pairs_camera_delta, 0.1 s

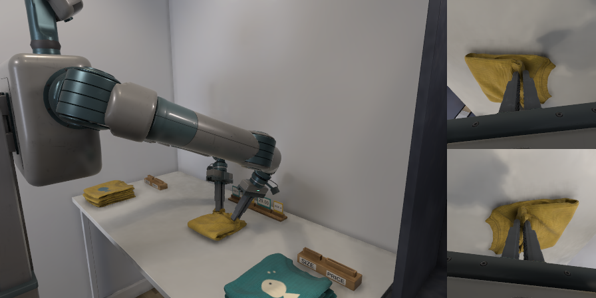R 50 279 1180, -48 85 23, -70 -21 -68, 8. L -18 263 1266, -1 95 -30, 70 22 68, 8. Base. Camera 582, -2 -97 -22

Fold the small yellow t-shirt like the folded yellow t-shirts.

R: position x=+0 y=+2 z=+1 rotation rx=-0.2 ry=-0.1 rz=+0.0 grip=-2 | L: position x=+0 y=+2 z=+1 rotation rx=+0.2 ry=+0.0 rz=+0.0 grip=-1 | base forward=+0 left=+0 turn_left=+0.0
